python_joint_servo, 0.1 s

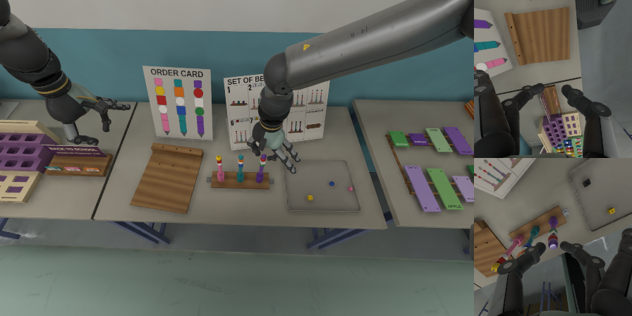R joints 110 14 -128 106 -53 11 -68, 482 -71 198, -2 0 -100, -40 -91 0, 23, tips 0 -21 145, 23 102 129, 0 19 146, -23 103 129. L joints 131 66 -127 117 -83 15 120, 446 377 334, 0 -1 -100, -95 30 0, 27, tips 0 23 144, 23 -100 131, 0 -22 146, -23 -102 129. Torso joints 854. Base. Head 2 59. Camera 123 4 765, 52 2 -86, 4 -100 0
right.servo_j([1.921, 0.245, -2.243, 1.842, -0.922, 0.195, -1.185])
right.gripper.move(0.023)
right.move_thumb(0.000, -0.021, 0.145)
right.move_index(0.023, 0.102, 0.129)
right.move_middle(0.000, 0.019, 0.146)
right.move_ring(-0.023, 0.103, 0.129)
left.servo_j([2.290, 1.144, -2.218, 2.040, -1.457, 0.258, 2.087])
left.gripper.move(0.027)
left.move_thumb(0.000, 0.023, 0.144)
left.move_index(0.023, -0.100, 0.131)
left.move_middle(0.000, -0.022, 0.146)
left.move_ring(-0.023, -0.102, 0.129)
torso.move(0.854)
base.move(0.000, 0.000, 0.000)
head.move(0.035, 1.023)

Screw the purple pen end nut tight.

right.servo_j([1.918, 0.245, -2.247, 1.841, -0.916, 0.187, -1.648])
right.move_index(0.023, 0.102, 0.130)
right.move_middle(0.000, 0.020, 0.146)
right.move_ring(-0.023, 0.102, 0.130)
left.servo_j([2.286, 1.144, -2.219, 2.041, -1.453, 0.255, 2.088])
left.move_index(0.023, -0.103, 0.129)
torso.move(0.856)
